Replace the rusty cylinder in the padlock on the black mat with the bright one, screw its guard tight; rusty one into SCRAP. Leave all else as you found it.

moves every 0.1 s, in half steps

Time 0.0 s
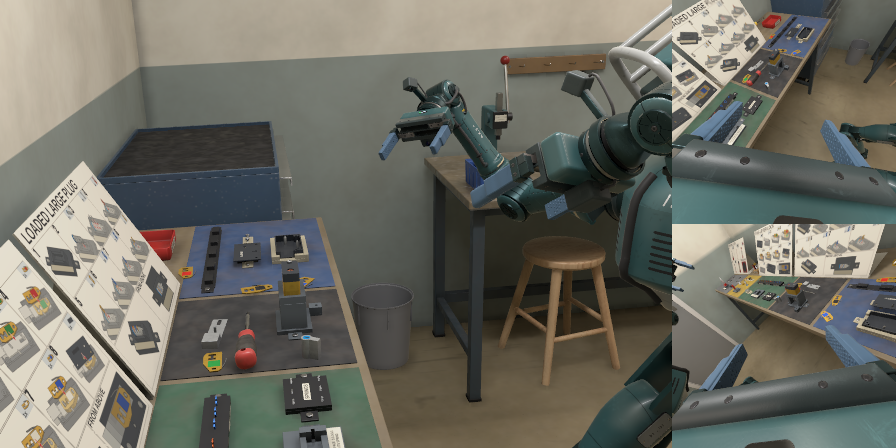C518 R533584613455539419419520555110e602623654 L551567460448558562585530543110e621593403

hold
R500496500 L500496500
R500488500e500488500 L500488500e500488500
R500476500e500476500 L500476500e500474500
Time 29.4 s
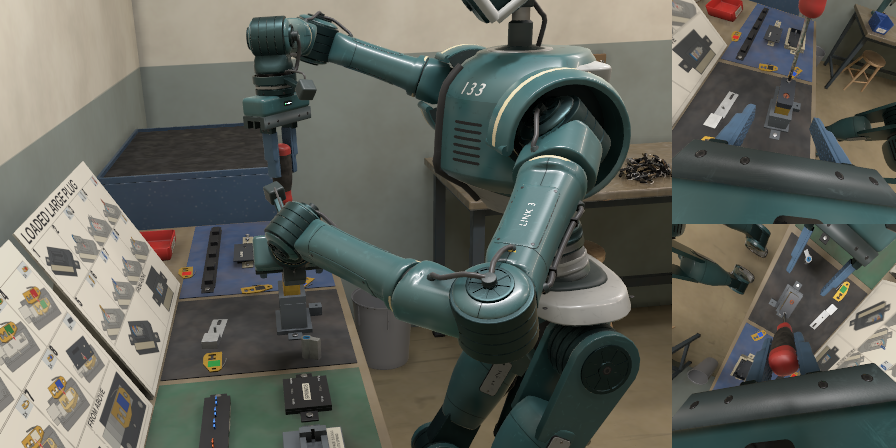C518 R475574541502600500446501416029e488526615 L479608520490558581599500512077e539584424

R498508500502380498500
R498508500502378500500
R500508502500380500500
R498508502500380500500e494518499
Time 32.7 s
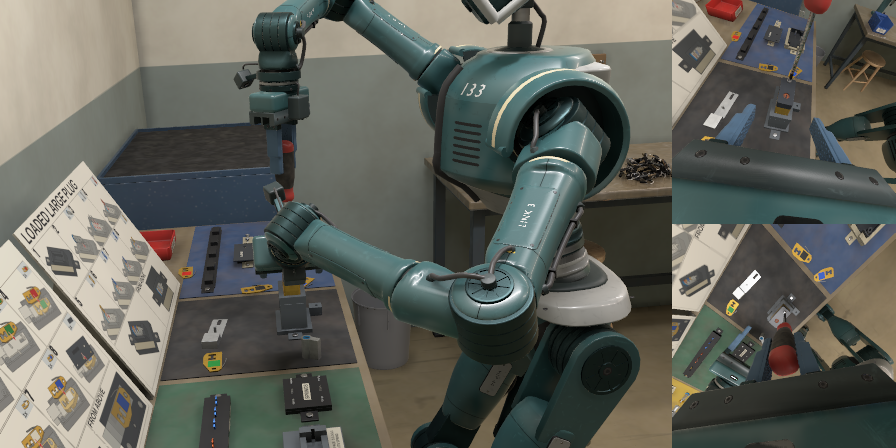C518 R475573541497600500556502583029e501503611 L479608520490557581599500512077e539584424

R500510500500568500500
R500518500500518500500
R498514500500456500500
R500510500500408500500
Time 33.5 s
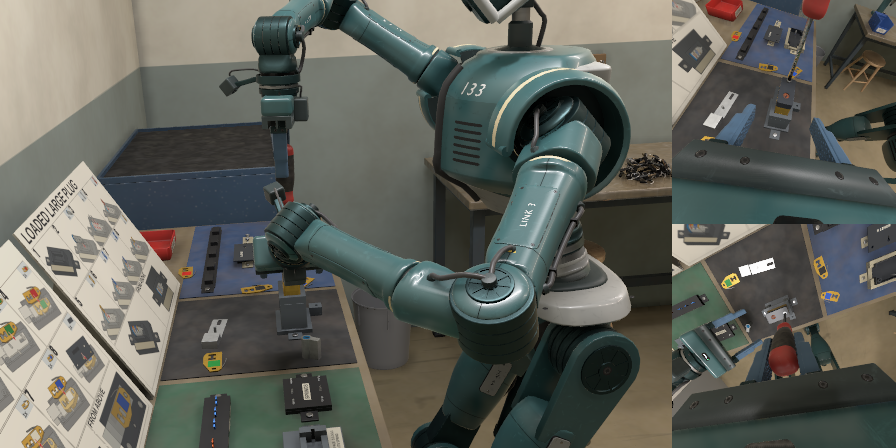C518 R475574541498600499492501600029e497509613 L479608520490558581599500512077e539584424

R500508500498380498500e480534512
R500508500498380498500e481536510
R500508500498380498500e481536510
R500508500498378498500e483536507
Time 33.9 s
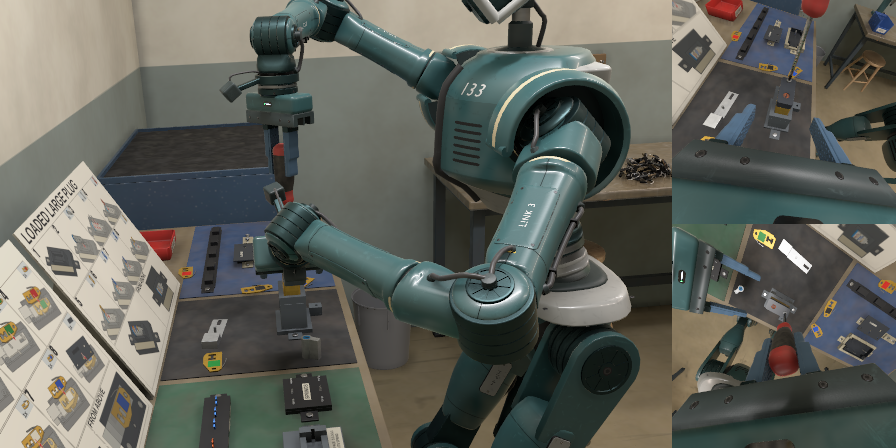C518 R475574541500600498419501559029e493515615 L479608520490558581599500512077e539584424

R500508500498378498500e483536505
R500508500498378498500e484534503
R500508500498380498500e486530501
R500508500500382498500e487528498
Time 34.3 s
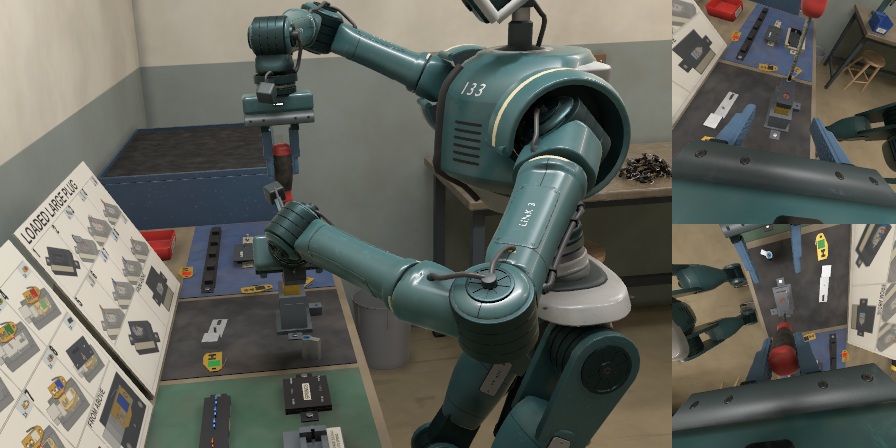C518 R475574541501600499403501476029e490521615 L479608520490558581599500512077e539584424

R500508500500380498500e487530498
R500508502500380498500e487530498
R500508502499378496500e489526498
R498508500500378498500e491524496
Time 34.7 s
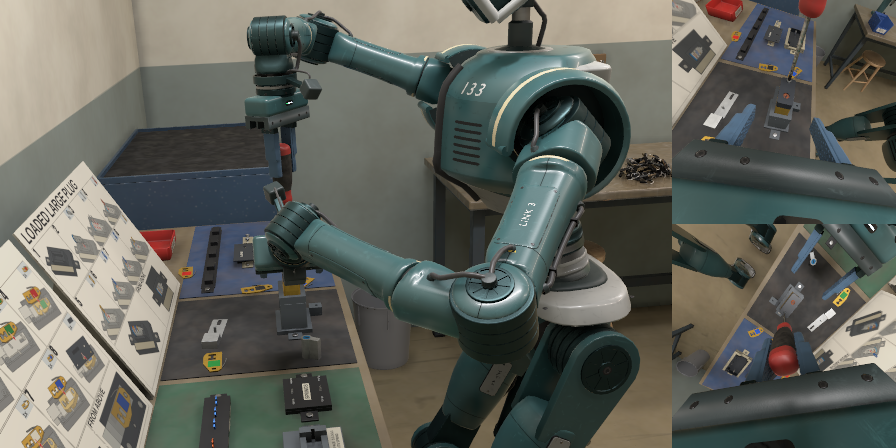C518 R475574541501600501446501416029e488526614 L479608520490558581599500512077e539584424

R500508500500380498500e491524496
R500508500500380498500e491524496
R500508502500378498500e491524498
R500508502500388498500e493522497
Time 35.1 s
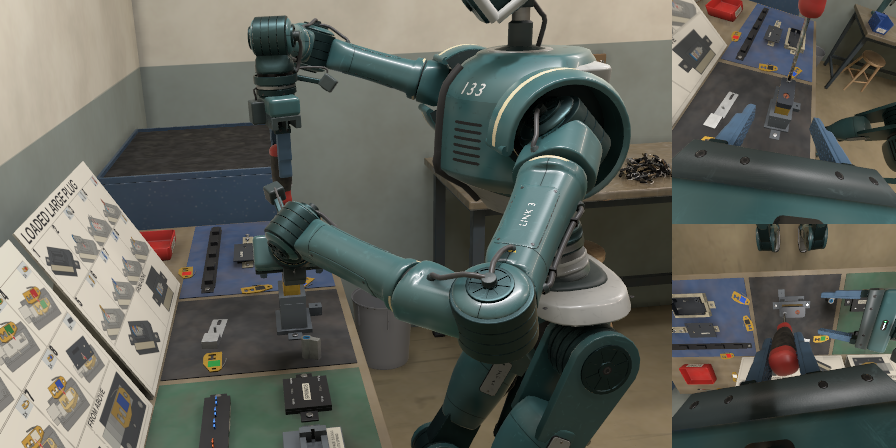C518 R475574541500600502540502409029e487530613 L479608520490558581599500512077e539584424

R498508502500430498500
R498508502502470498500
hold
R500508502502498500500
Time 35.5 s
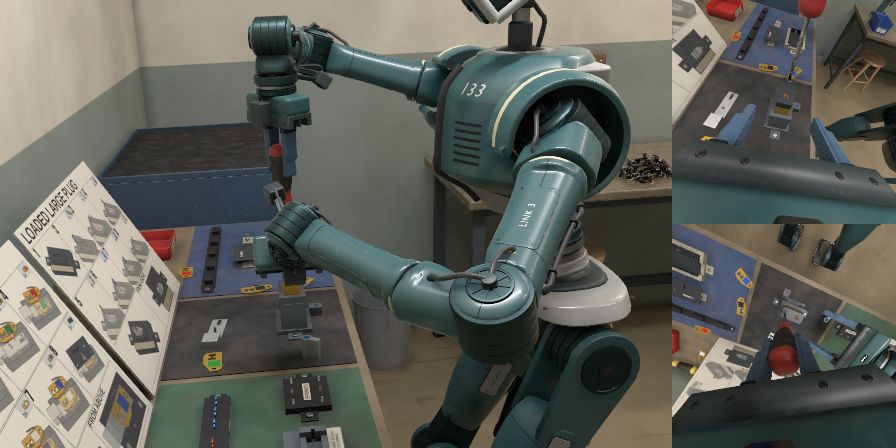C518 R475574541500600502567502425029e486531613 L479608520490557581599500512077e539584424

R500506502
R498496500
R498488500502508500500
R498486502500548500500
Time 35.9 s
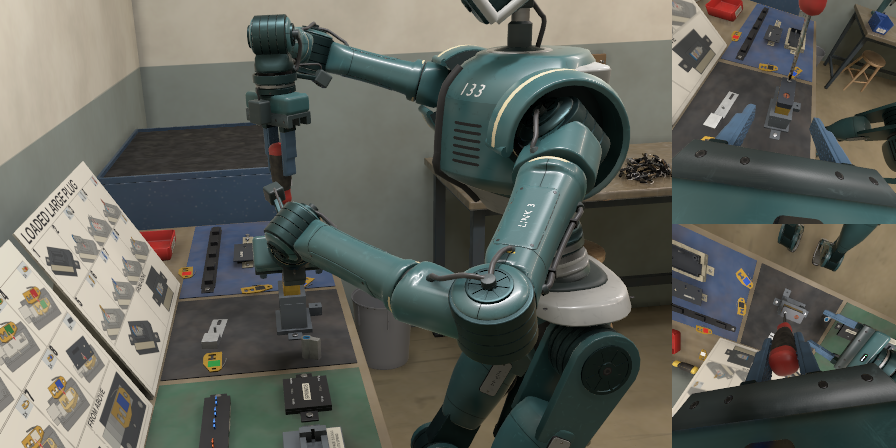C518 R475573541500600503565502424029e486531612 L479608520490558581599500512077e539584424

R500494502500590500500
R500498502500612500500
R500500500500618500500e509476504
R500500500502620500500
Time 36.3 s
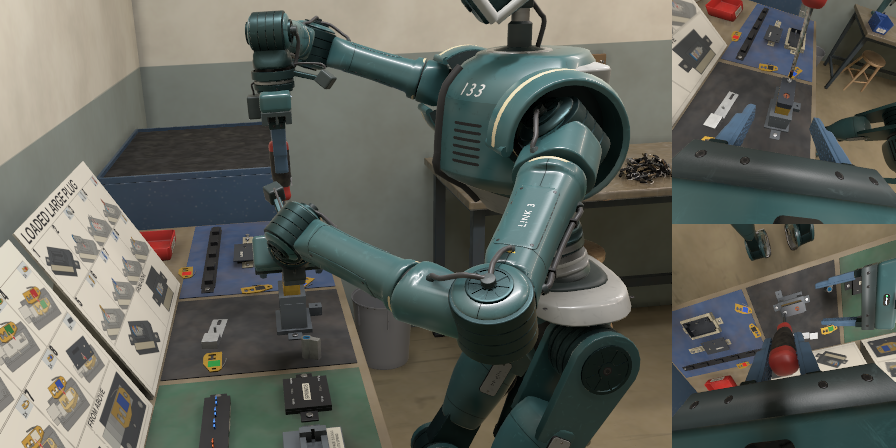C518 R475573541502600502496502400029e488527613 L479608520490558581599500512077e539584424

R500498500502618500500
R502498500500618500500
R500500500500618502500
R502500500500618502500e511474506
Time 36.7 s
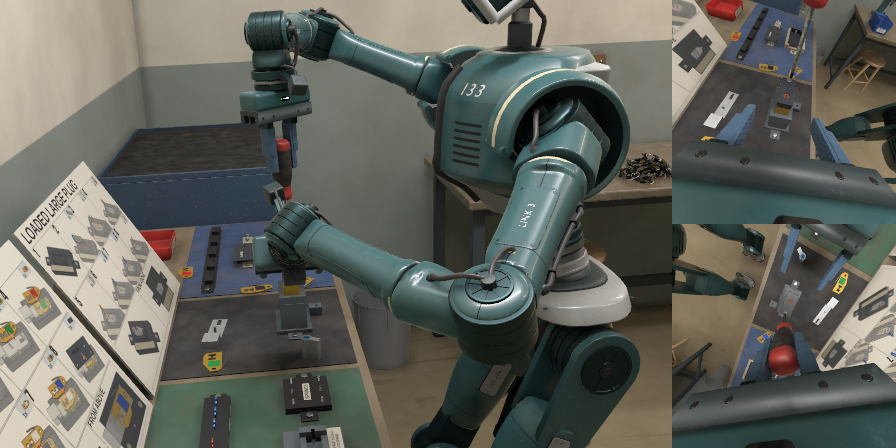C518 R475572541502600500421502439029e489523614 L479608520490558581599500512077e539584424

R502500500502616500500
R500500500500618500500
R500500500500618500500e515472501
R500498500502618500500
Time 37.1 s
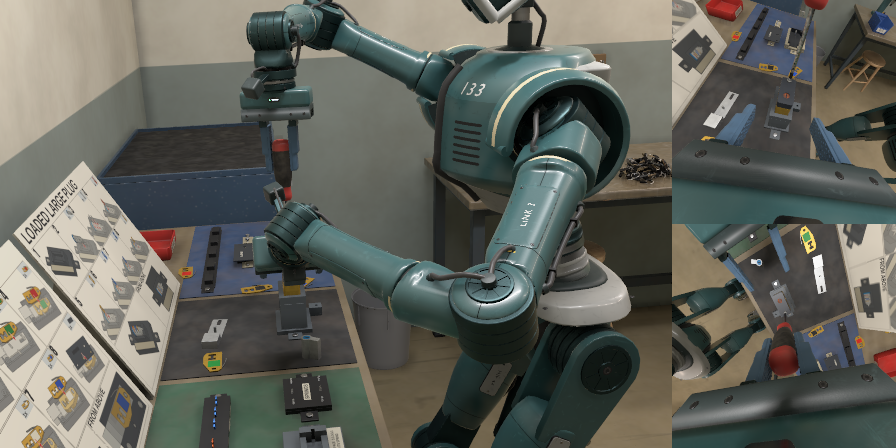C518 R475572541501600498402502521029e492517615 L479608520490558581599500512077e539584424

R502500500502618500500
R500500500502618502500
R500500500500616502500e519466492
R500500498500618500500
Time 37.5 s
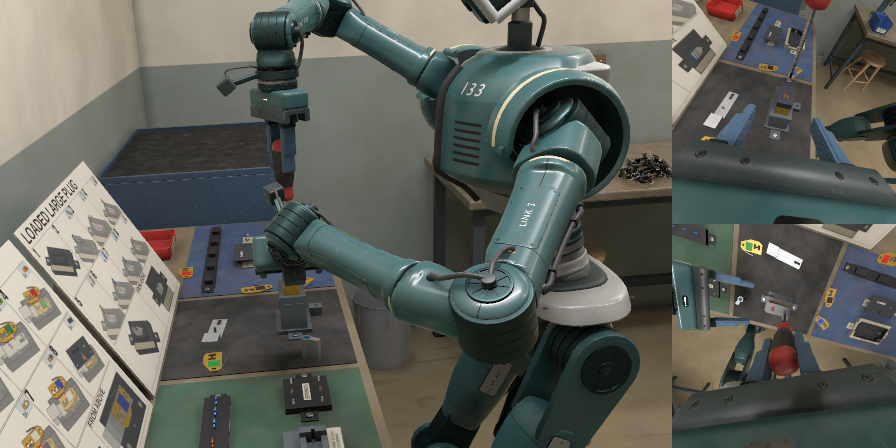C518 R475572541499600498452501588029e496511614 L479608520490558581599500512077e539584424

R500500500500618500500
R500500500502616500500
R500498500502618500500e525462479
R500498500502620500500
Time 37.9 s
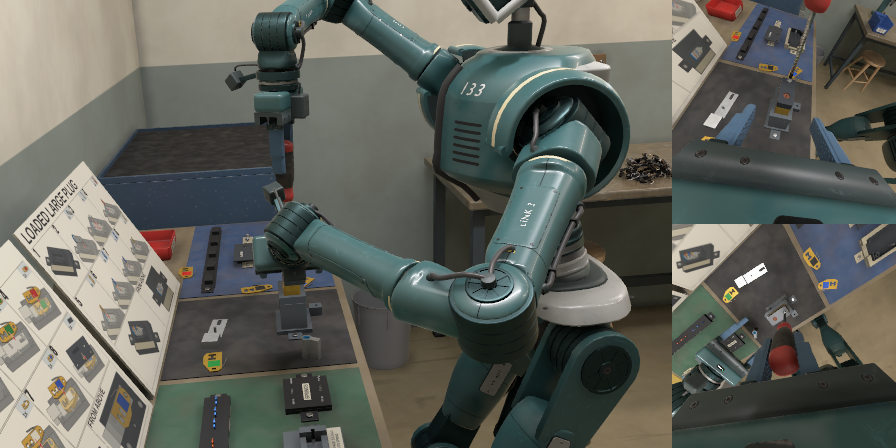C518 R475573541498600499526501597029e500504611 L479608520490558581599500512077e539584424

R500502500502610500500
R500512500500570500500
R500518500500520500500
R500514500500456500500
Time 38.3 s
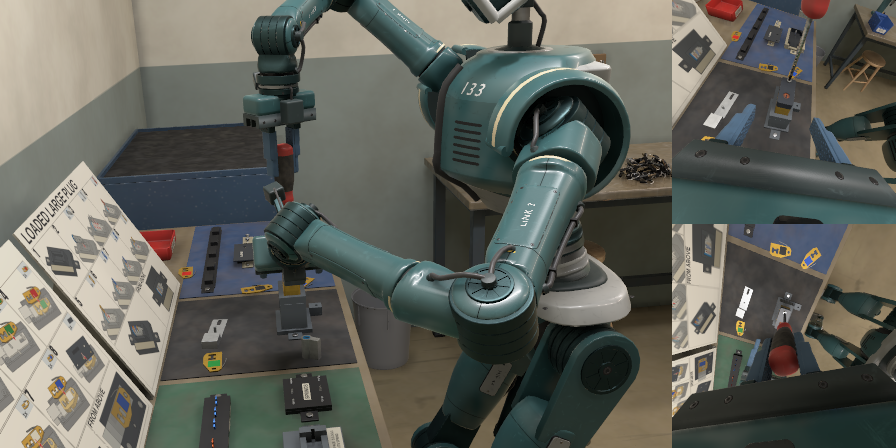C518 R475574541497600501578502563029e503500608 L479608520490557581599500512077e539584424

R500510500500408500500
R500510502498384498500
R500510502498380498500e477536521
R500510500498380498500e479534516
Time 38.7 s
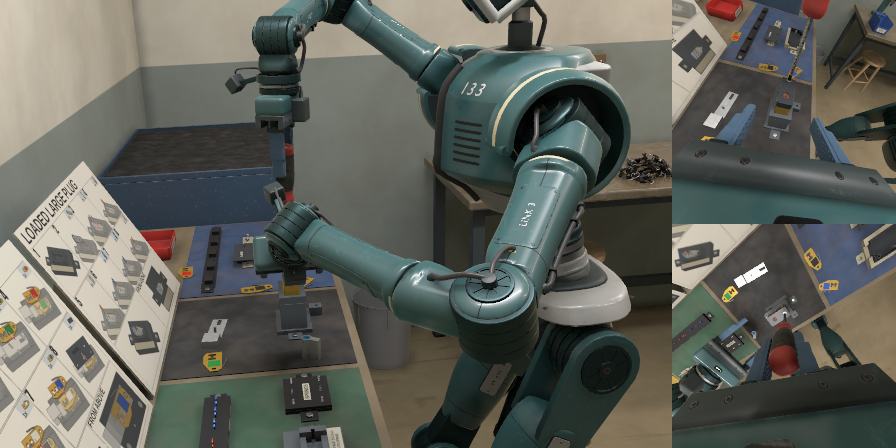C518 R475574541498600499514501599029e498506612 L479608520490558581599500512077e539584424

R500510500498380498500e478536514
R500508500498378498500
R500508500498378498500
R500508500498380498500
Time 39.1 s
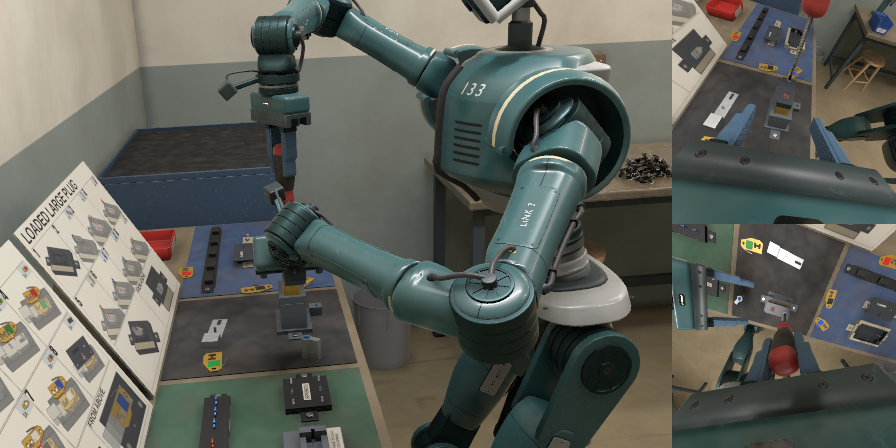C518 R475574541499600499433500574029e494513614 L479608520490558581599500512077e539584424

R500508500498380498500
R498508500498380498500e485532505
R498508500498382498500e486528503
R500508500498380498500e486530501
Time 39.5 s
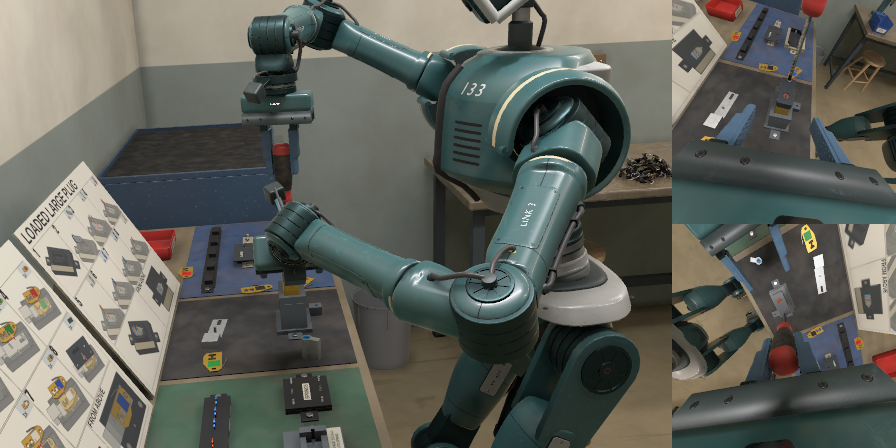C518 R475574541501600499400501498029e491519615 L479608520490558581599500512077e539584424

R500508500498378498500e487528498
R500508500500378498500
R500508500500380498500
R500508500500380498500
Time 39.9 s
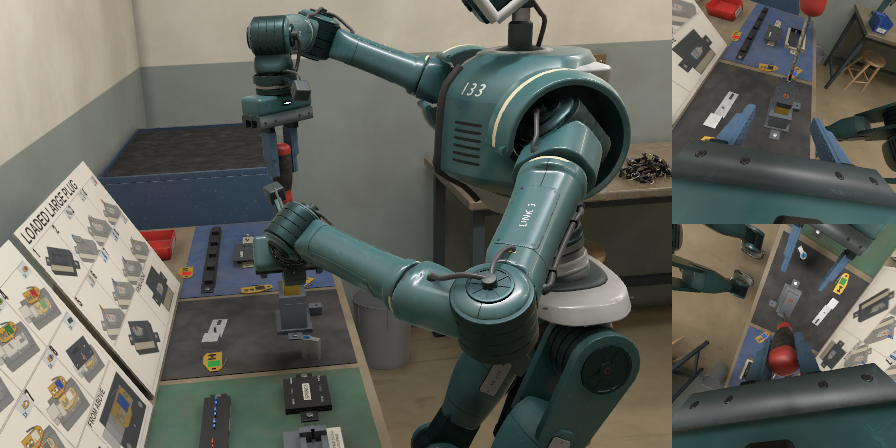C518 R475574541501600501429501429029e489524614 L479608520490558581599500512077e539584424

R498508502500378498500e489526498
R498508502500380498500e491522498
R498508502500380498500e493520497
R498508500500380498500e493520495
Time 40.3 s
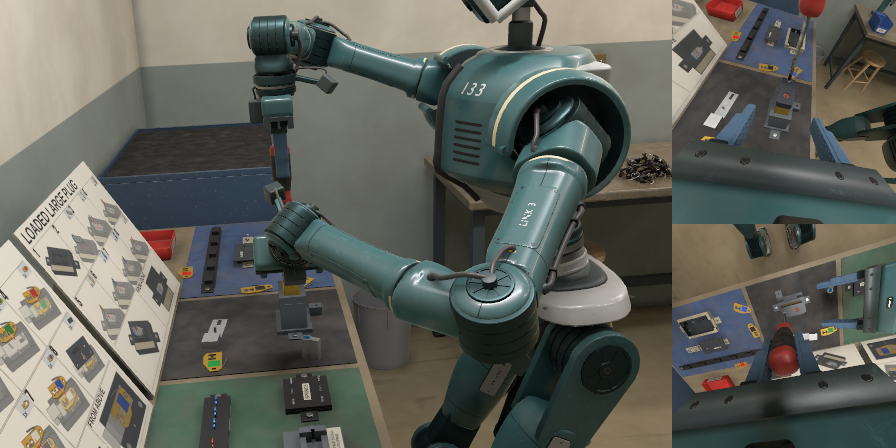C518 R475574541501600502509502400029e487528613 L479608520490558581599500512077e539584424

R498508500500388498500
R500508500500428500500
R500508502500470500500
hold
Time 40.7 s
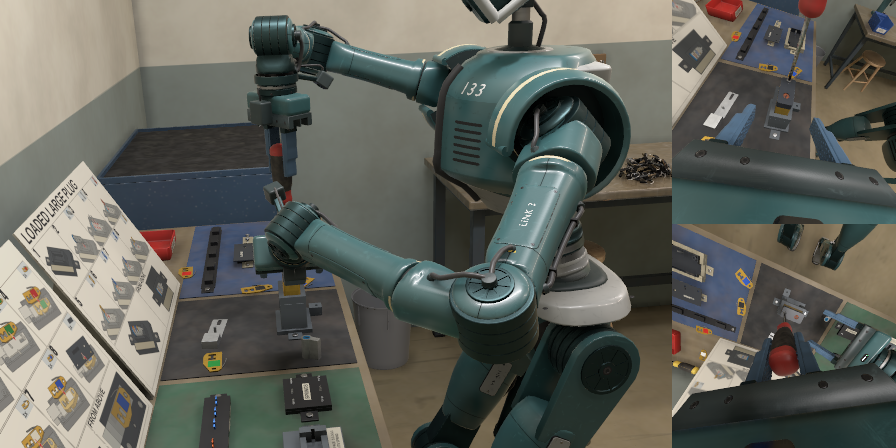C518 R475574541500600502566502425029e486531613 L479608520490558581599500512077e539584424

hold
R498498500
R498488500502506500500
R498486500502548500500
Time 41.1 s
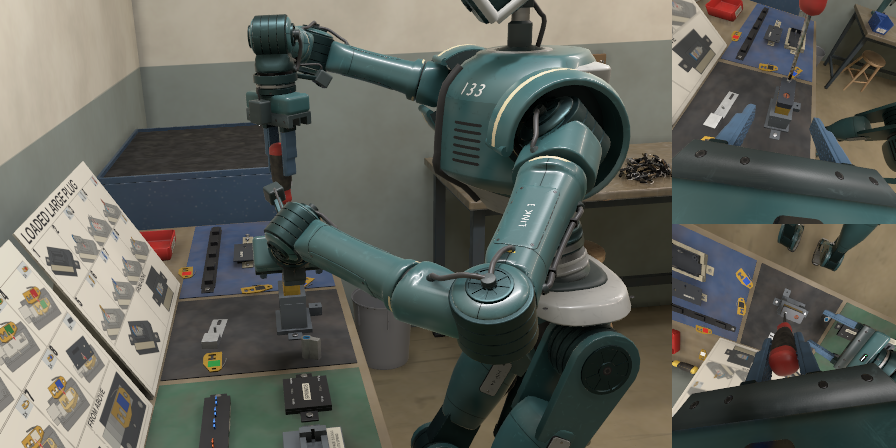C518 R475573541500600503565502424029e487530613 L479608520490558581599500512077e539584424

R500492500500592500500
R500498500500612500500
R500500500500618500500e509478506
R500500502500616500500
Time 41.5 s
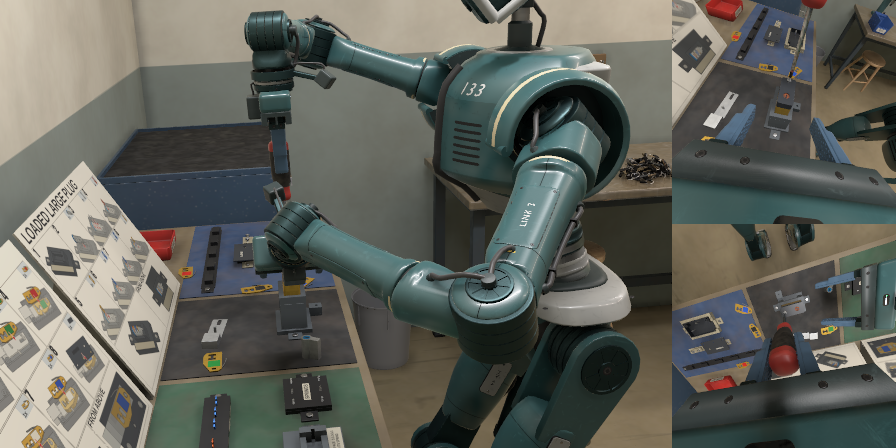C518 R475572541502600502496502400029e488527613 L479608520490558581599500512077e539584424

R500498502500618502500
R502500500502618500500
R502500500502618500500e511474504
R500500500500618500500
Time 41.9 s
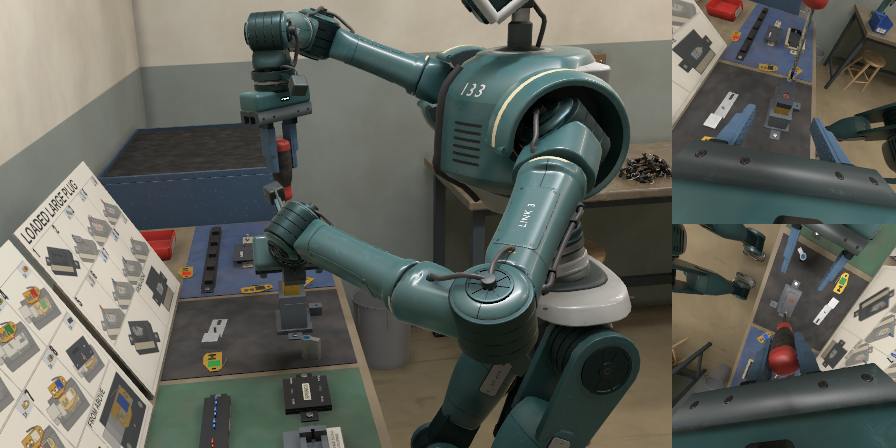C518 R475572541503600500421502439029e490522614 L479608520490557581599500512077e539584424

R500500500500618500500
R500500500502618500500
R500500500502616502500e516468499
R502500500502618502500
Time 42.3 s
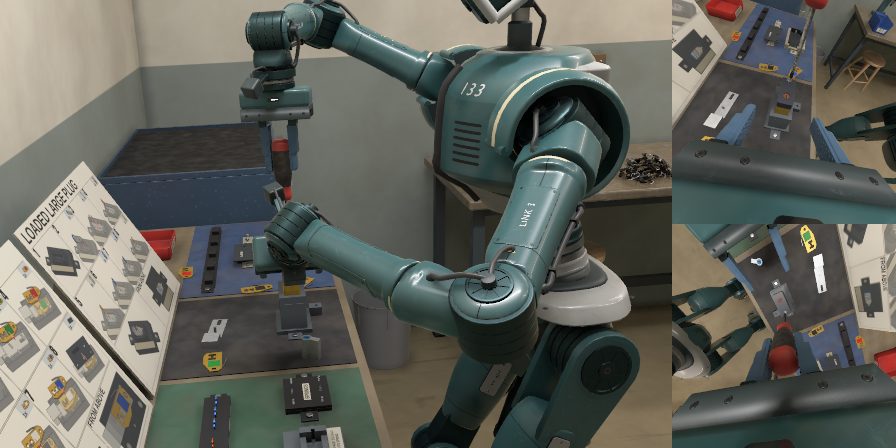C518 R475572541501600498402502521029e493517615 L479608520490558581599500512077e539584424

R502498500500618500500
R500500500500616500500
R500500500502616500500e519466492
R500500500502616500500
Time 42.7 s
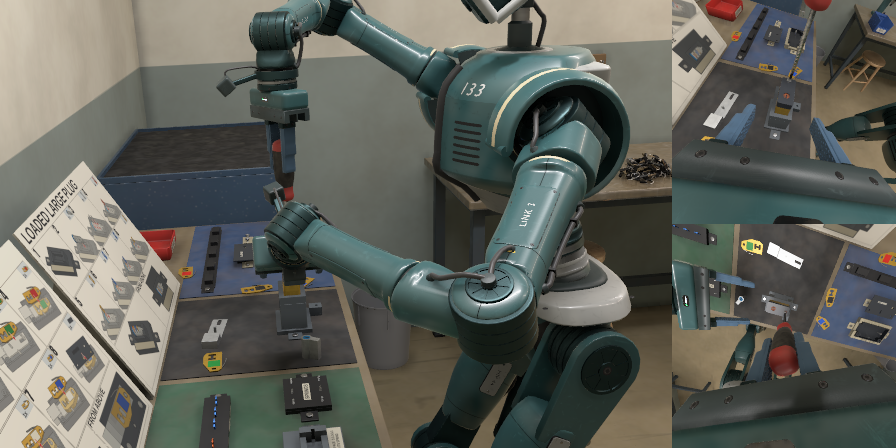C518 R475572541499600498452501588029e496510614 L479608520490558581599500512077e539584424

R500498500502620502500
R500500500502618502500
R500500500500616500500e525464481
R500500498500618500500
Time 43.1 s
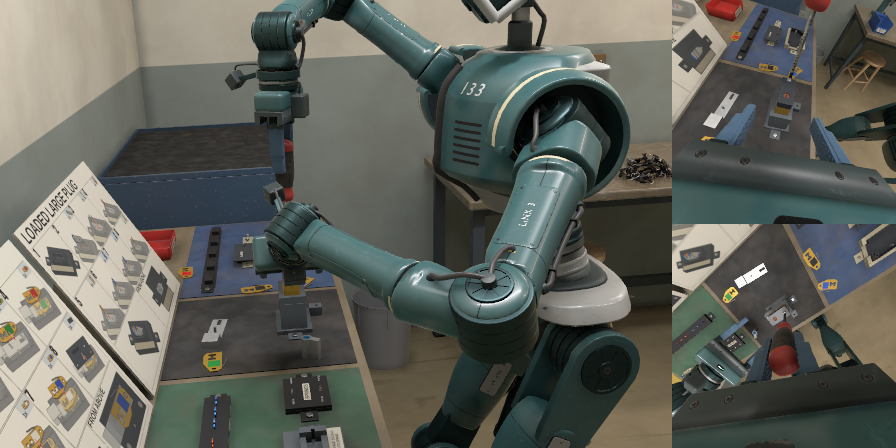C518 R475572541498600500536501593029e501503611 L479608520490558581599500512077e539584424

R500500500502612500500
R500510500502572500500
R500520500500518500500
R500516500498456500500
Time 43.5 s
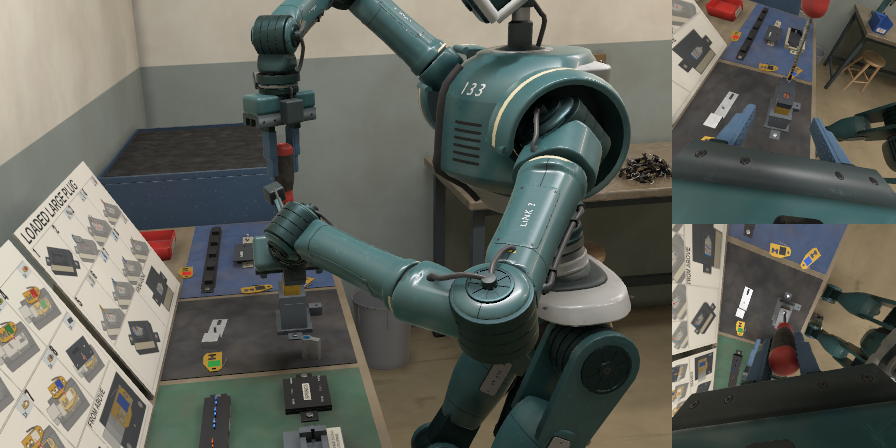C518 R475574541498600501578501563029e504499608 L479608520490557581599500512077e539584424

R500510500498408500500
R500510500498384498500
R498510500498378498500
R500510500498380498500e477536519
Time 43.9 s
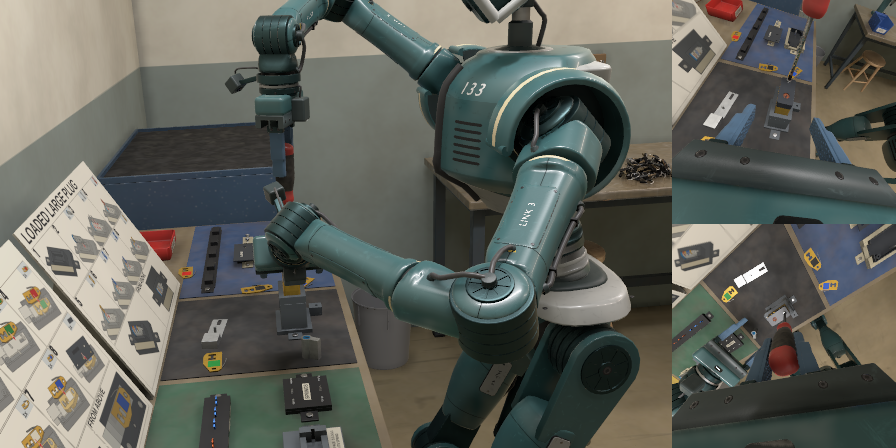C518 R475574541498600500524501597029e499506612 L479608520490558581599500512077e539584424

R500510500498380498500e481534516
R500510500498380498500e478536514
R500508500498380498500e478538514
R500508500498380498500e480538512
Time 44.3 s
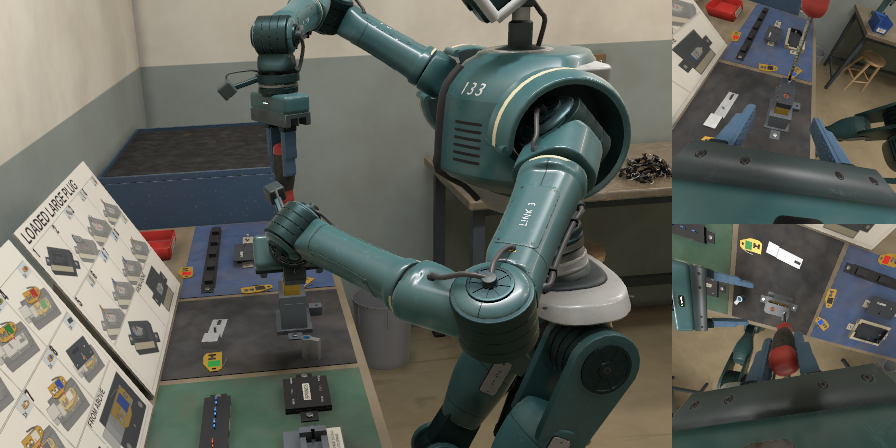C518 R475574541499600499434500575029e495512614 L479608520490558581599500512077e539584424

R500508500498378498500e481538510
R498508500497380496500e483536507
R498508500497380496500e484532503
R500508500498380498500
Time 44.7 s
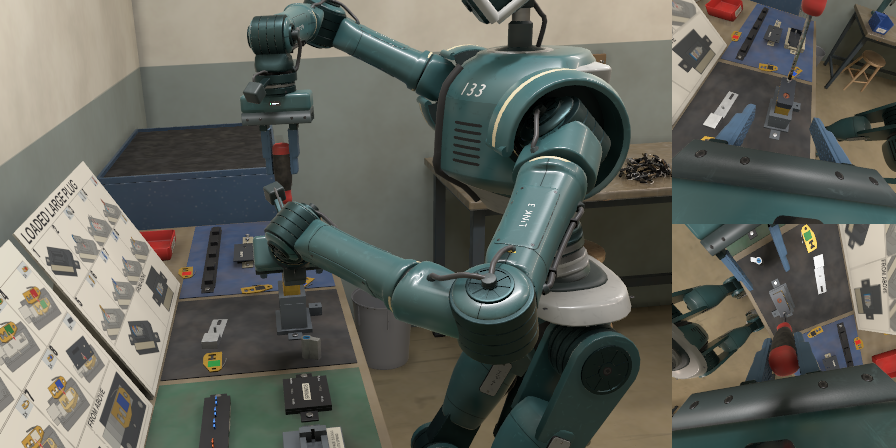C518 R475574541501600499400501508029e492518615 L479608520490558581599500512077e539584424

R500508500498380498500
R500508500498380498500
R500508500500380498500e489524496
R500508500500380498500
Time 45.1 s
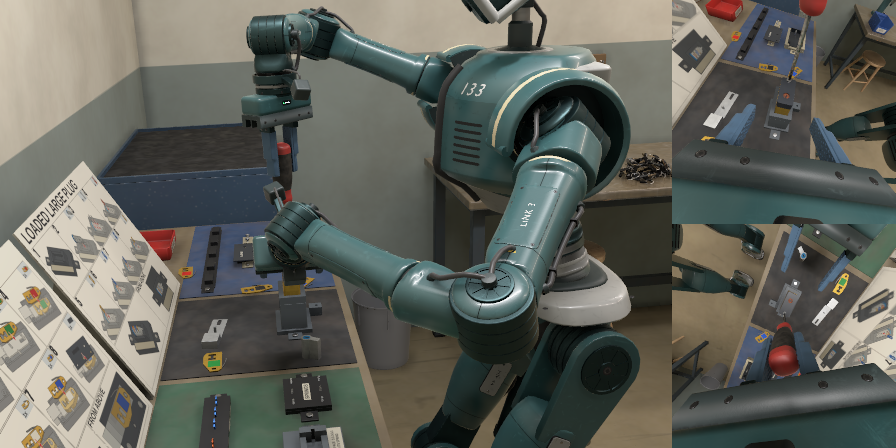C518 R475574541501600501438501422029e489523614 L479608520490558581599500512077e539584424

R498508500500380498500
R498508500500378498500
R498508502500380498500e491522498
R498508502500380498500e493518497
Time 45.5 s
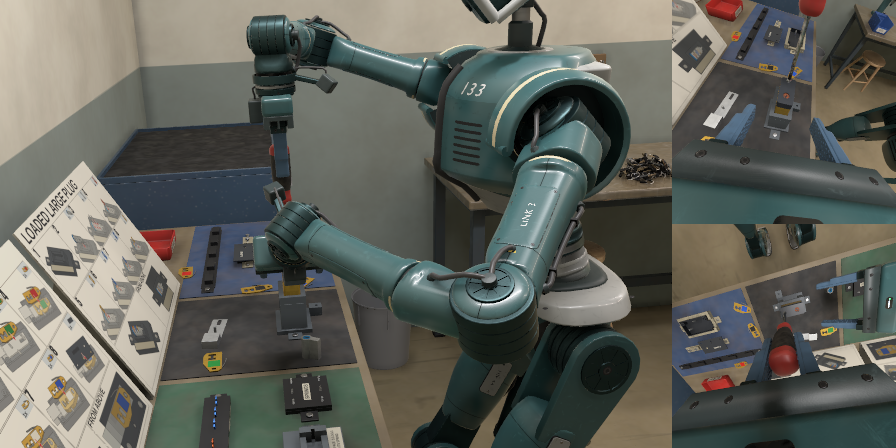C518 R475574541501600502520502402029e487528613 L479608520490558581599500512077e539584424

R498508502500388498500e494520499
R498508500500428500500
R500508500500472500500
hold
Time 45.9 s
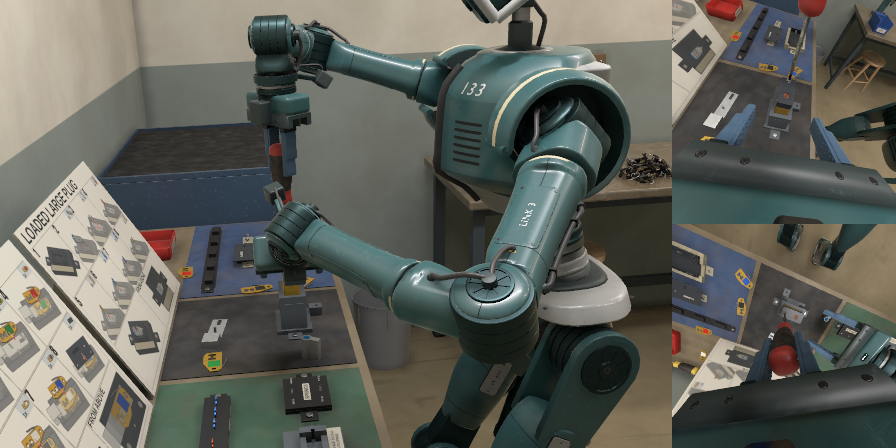C518 R475574541500600502566502425029e487530613 L479608520490558581599500512077e539584424

hold
R498496500
R498488500500506500500
R500486500500546500500
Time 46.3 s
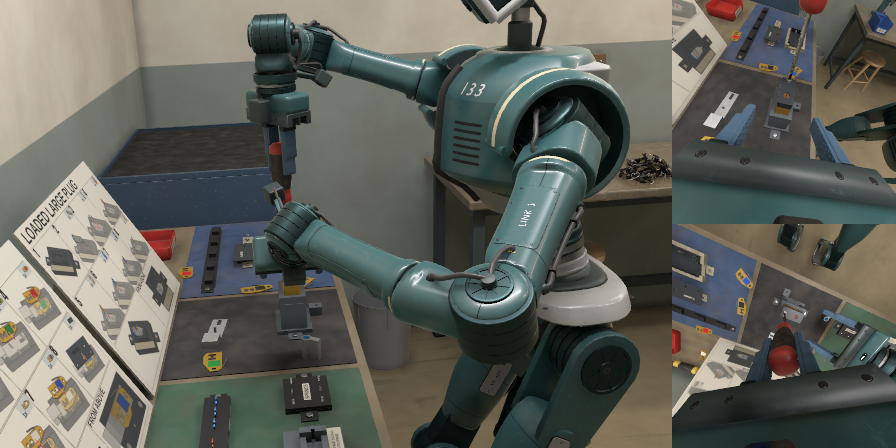C518 R475573541500600503565502424029e487530613 L479608520490558581599500512077e539584424

R502492502502590500500
R500498502502612500500e509476502
R498500500500618500500
R500500500500618500500
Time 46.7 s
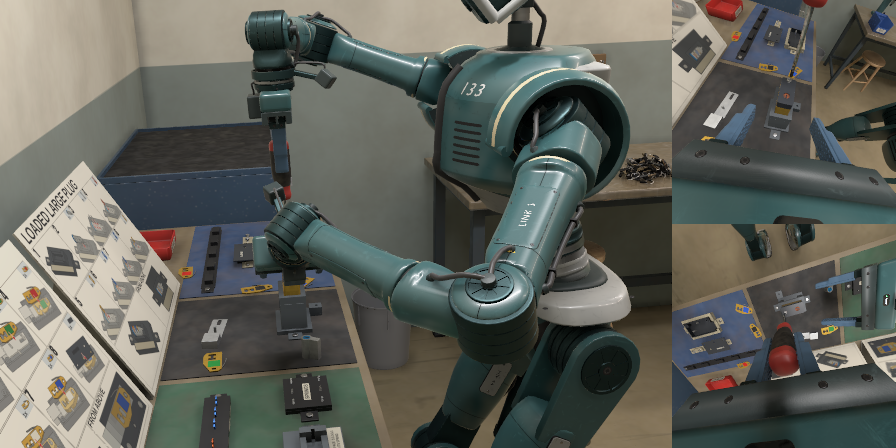C518 R475572541502600502495502400029e488525613 L479608520490557581599500512077e539584424

R502500502500616500500
R500500500502618502500
R500500500502618500500e511476504
R500500500500618500500
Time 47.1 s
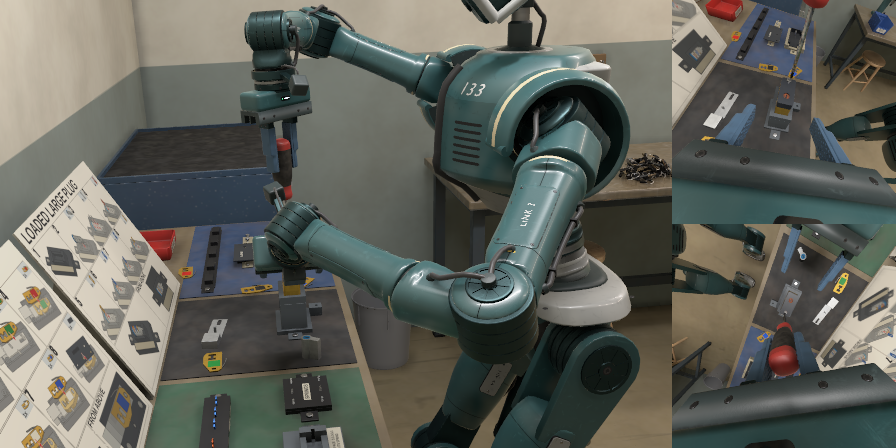C518 R475572541502600500428502430029e490522614 L479608520490558581599500512077e539584424

R500498500500618500500
R500500500502618500500e515470501
R502500500502618500500
R502500500502618502500
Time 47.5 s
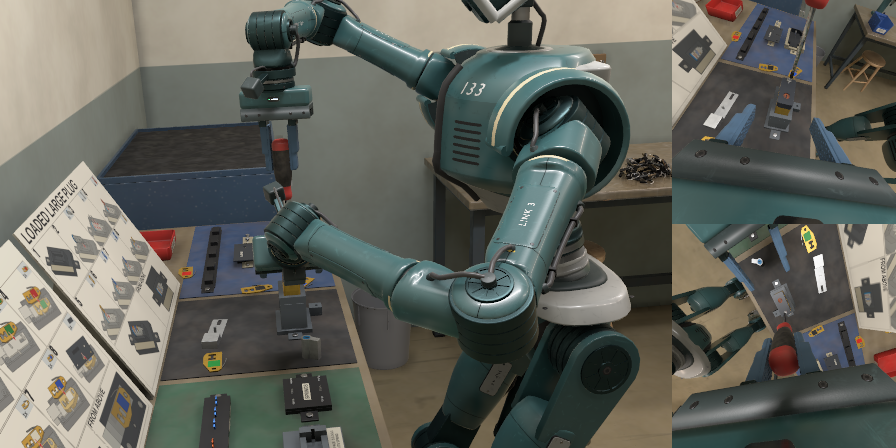C518 R475572541502600498401502510029e493516615 L479608520490558581599500512077e539584424

R500500500502618502500
R500500500500618502500
R500500500500618500500e523464492
R500498500500620500500
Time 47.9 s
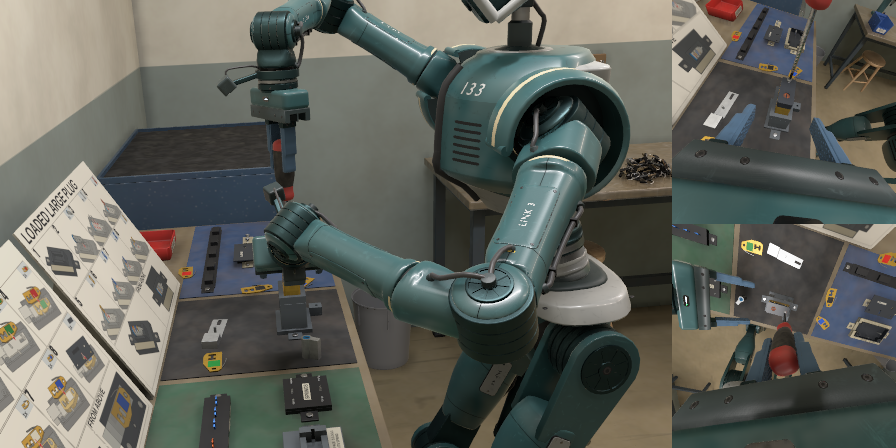C518 R475572541499600498452501588029e497509614 L479608520490558581599500512077e539584424

R500498498502618500500
R500500500502618500500
R500500500502618500500
R500500500502618500500
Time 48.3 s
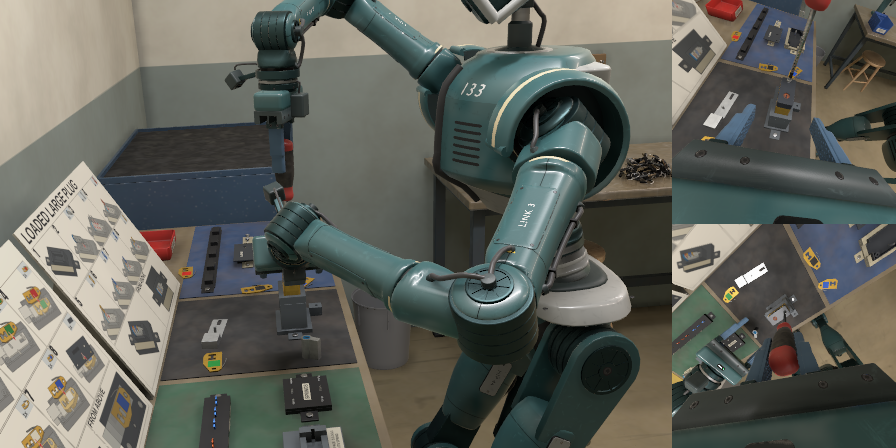C518 R475572541498600499536501593029e501502611 L479608520490558581599500512077e539584424

R500502500502612502500e528464474
R500510500500570502500
R500518500500518500500
R500514500500456498500
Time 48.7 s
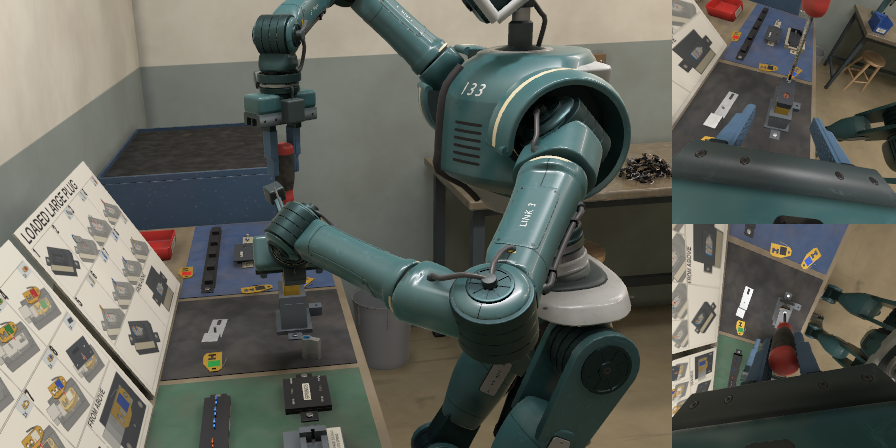C518 R475573541497600501578502563029e505498607 L479608520490557581599500512077e539584424

R500510500500408500500
R500510502498384500500
R498510502498380498500
R498510500498380498500e475538519
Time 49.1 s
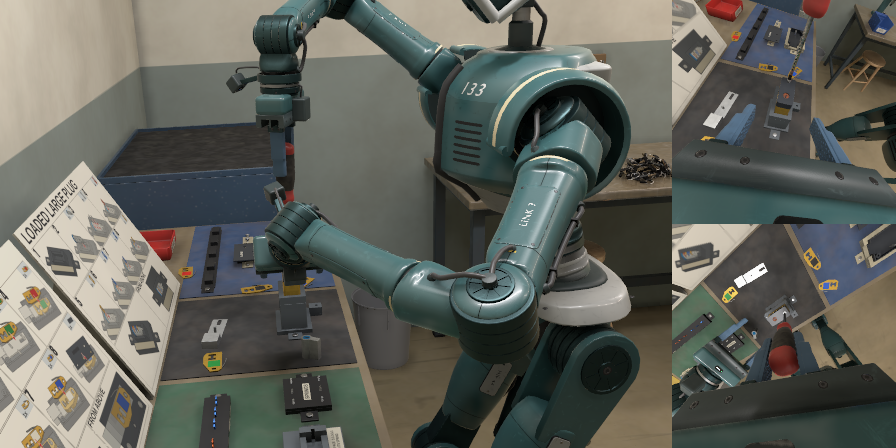C518 R475574541497600500525501597029e500505612 L479608520490557581599500512077e539584424

R498510500498378498500e479534516
R500508500498380498500
R500508500498378498500
R500508500498378498500
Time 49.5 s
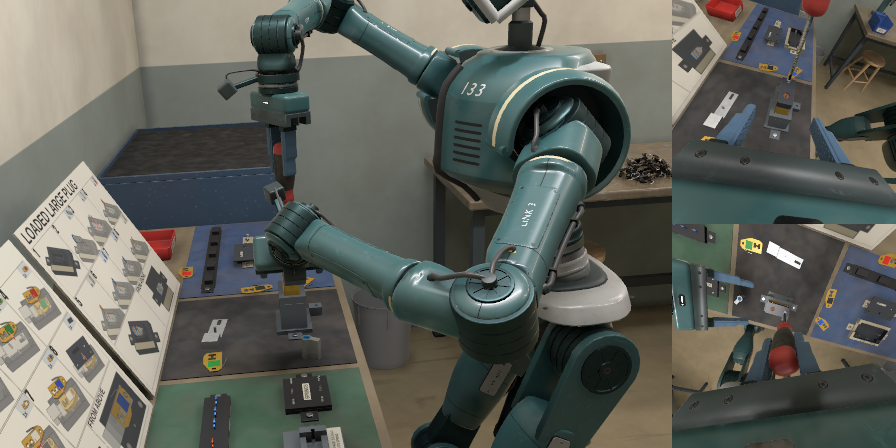C518 R475574541499600499433500574029e495511614 L479608520490558581599500512077e539584424

R500508500498380498500
R500508500498380498500e483532505
R498508500497380496500e487528505
R498508500497380496500
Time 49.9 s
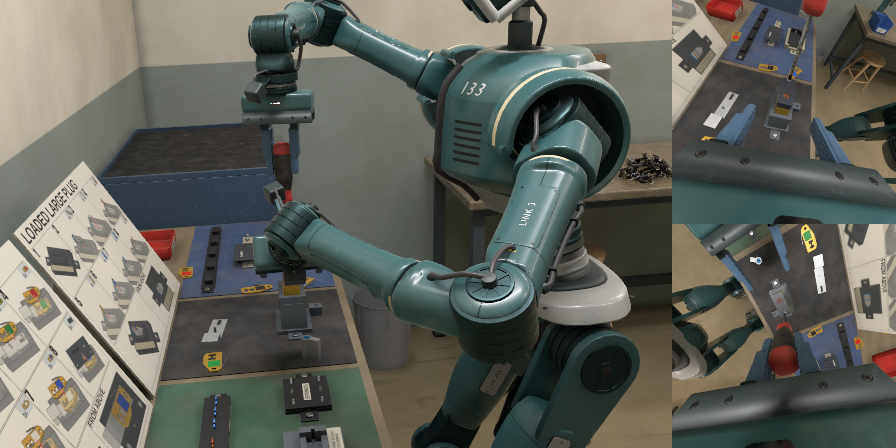C518 R475574541501600499400501498029e492517615 L479608520490558581599500512077e539584424

R500508500498378498500
R500508500498380498500
R500508500498380498500e487528498
R500508500500380498500e489524496
